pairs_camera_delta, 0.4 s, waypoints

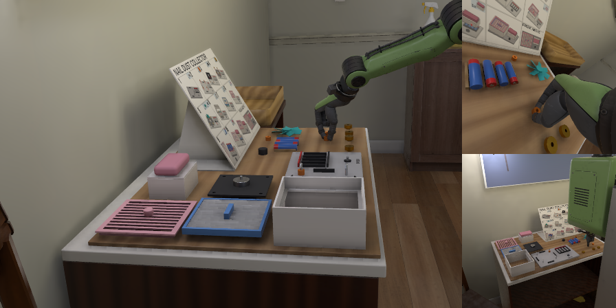R 280 -55 1575, 6 95 30, -49 -23 84, 3, tips 14 34 124, 16 59 125, 7 44 69, -10 40 61. Base. Camera 1238, -6 -95 -30

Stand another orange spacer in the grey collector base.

position x=-1 y=-1 z=-1 rotation rx=+0.2 ry=+0.0 rz=+0.0 grip=-3 thumb thumb_x=+2 thumb_y=+11 thumb_z=-3 index index_x=+1 index_y=-10 index_z=-3 middle middle_x=+0 middle_y=+0 middle_z=-4 ring ring_x=+0 ring_y=+1 ring_z=-4 | base forward=+0 left=+0 turn_left=+0.0
